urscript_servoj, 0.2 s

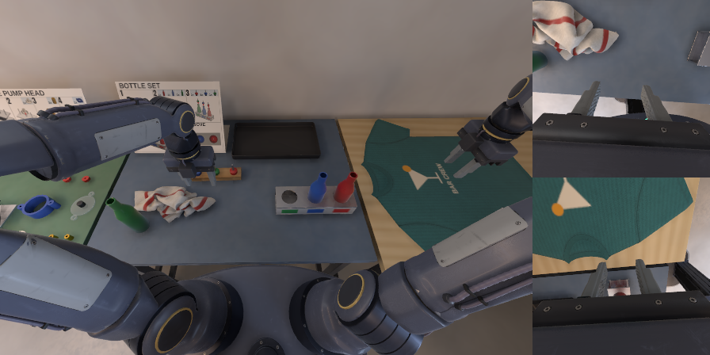R joints 33 17 -2 74 -16 77 -123, 402 -529 272, 0 0 -100, -100 0 0, 42. L joints -27 10 -14 112 -19 64 23, 374 184 243, 0 0 -100, 1 -100 0, 60. Torso joints 570. Base. Head 0 55. Camera 44 -1 733, 57 0 -82, 0 -100 0
servoj([0.5727, 0.3054, -0.0392, 1.2920, -0.2813, 1.3500, -2.1458]) # right
rq_move(159) # right
servoj([-0.4656, 0.1742, -0.2431, 1.9568, -0.3321, 1.1175, 0.3941]) # left
rq_move(116) # left
set_torso([0.570])
set_base([0.000, 0.000, 0.0000])
set_head([-0.0012, 0.9608])

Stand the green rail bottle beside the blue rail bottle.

servoj([-0.3720, 0.0982, -0.3012, 1.9730, -0.3594, 1.1284, 0.2451]) # left
set_head([0.0012, 0.9599])
